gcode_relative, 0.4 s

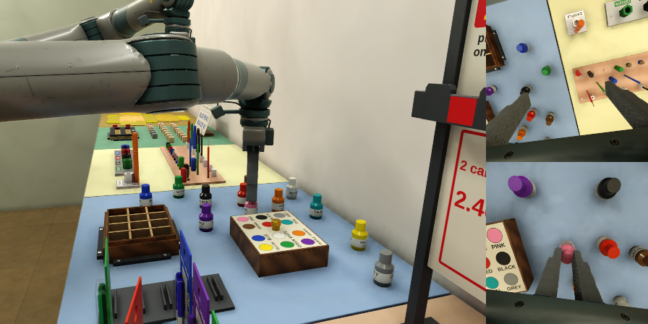R 705 112 56, 0 0 -100, 26 96 0, 19. L 554 346 259, 0 0 -100, 0 100 0, 128. Base. Camera 476 -702 353, 24 94 -25, 97 -24 3

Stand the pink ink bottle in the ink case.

T1 G91 G1 X-5.0 Y-3.3 Z27.8 A0.0 B0.0 C0.0 S0.3
